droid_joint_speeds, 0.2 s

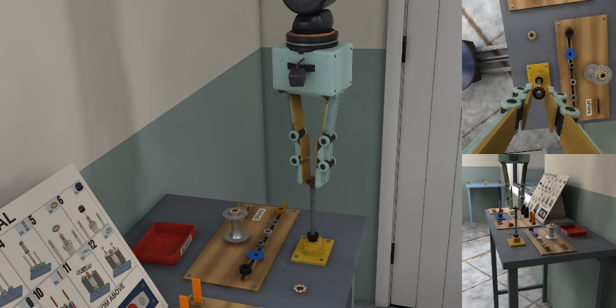R joints 7 35 106 0 39 -82, 763 -93 177, 0 0 -100, 97 -26 0, 23. Torso joints 164. Camera 548 862 612, 34 -86 -37, -94 -35 -6

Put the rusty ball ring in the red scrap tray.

[-0.03, -0.03, -0.23, -0.01, 0.24, 0.71, 0.91, 0.000]
